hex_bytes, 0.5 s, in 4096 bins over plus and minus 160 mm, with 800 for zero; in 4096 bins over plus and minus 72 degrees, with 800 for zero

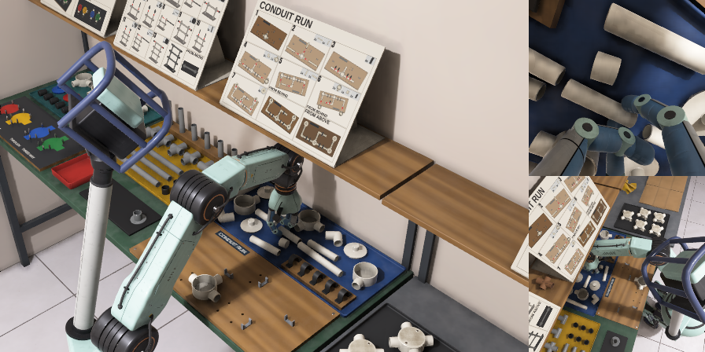R 60 1272 1498, 1 100 1, -69 0 72, 23, tips 0 26 107, 15 6 148, -15 6 148. Base. Camera 1294, 0 58 81, 100 0 0

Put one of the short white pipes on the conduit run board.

98F7D85FB7CA663995F19800800800800800800800800800800800800
